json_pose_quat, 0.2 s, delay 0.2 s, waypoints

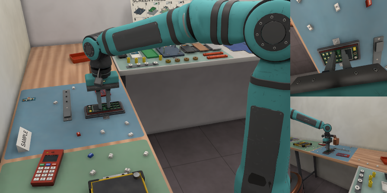R 570 -264 857, 0 0 -100, 90 44 0, 19. Camera 267 543 1372, 16 -86 -49, -98 -18 0
{"arm": {"position": [0.570, -0.264, 0.857], "rotation": [0.001, -0.531, -0.848, 0.001], "gripper": 0.019}}

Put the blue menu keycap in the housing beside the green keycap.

{"arm": {"position": [0.563, -0.208, 0.890], "rotation": [0.002, -0.445, -0.896, 0.001], "gripper": 0.024}}
